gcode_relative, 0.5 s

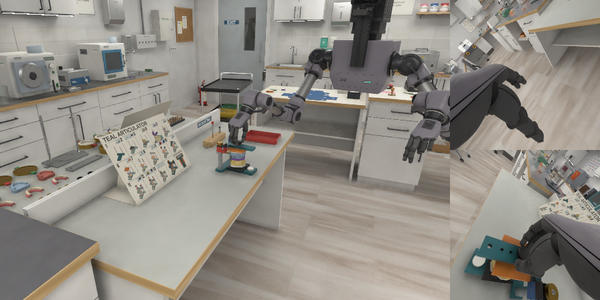R 630 -335 154, 2 -1 -100, 99 -10 2, 30, tips 16 24 124, 22 69 125, 5 69 125, -11 41 61, -27 38 56. L 469 360 214, 0 0 -100, -98 18 0, 96, tips 15 10 124, 26 -103 125, 5 -104 125, -11 -40 66, -27 -37 59. Base. Camera 1729 465 650, -72 -58 -37, -63 78 0

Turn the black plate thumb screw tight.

T1 G91 G1 X-1.6 Y-0.4 Z0.2 A0.1 B0.4 C60.2 S30.8
T1 M100 (ring) 0.4 -1.1 5.2
T1 M100 (little) -0.8 0.1 1.4
